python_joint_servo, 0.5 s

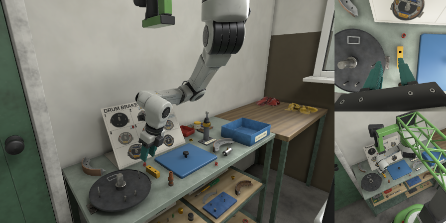R joints 34 55 -119 134 -152 97 90, 533 189 911, 30 8 -95, 25 -97 0, 38. Torso joints 560. Base. Camera -78 554 1313, 76 -59 -29, -62 -78 -3
arm.servo_j([0.602, 0.957, -2.075, 2.338, -2.660, 1.688, 1.565])
arm.gripper.move(0.038)
torso.move(0.560)
base.move(0.000, 0.000, 0.000)

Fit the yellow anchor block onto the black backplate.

arm.servo_j([0.617, 0.989, -2.240, 2.268, -2.781, 1.608, 1.806])
